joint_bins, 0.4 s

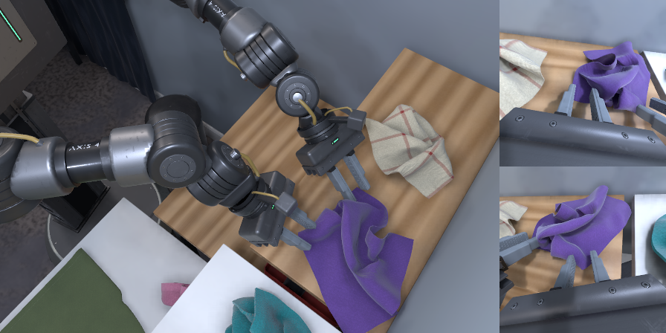R joints 101 -4 -107 41 -51 -7 -51, 826 -34 1167, 70 11 -71, 16 -99 0, 29. L joints 101 2 -124 38 -26 10 -56, 876 83 1165, 73 -30 -62, -38 -93 0, 28. Torso joints 824. Base. Camera 857 -269 1842, -23 41 -88, 90 44 -3

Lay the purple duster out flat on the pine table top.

124 123 126 117 132 132 124 66 122 123 126 117 132 130 126 64 128 128 128 128
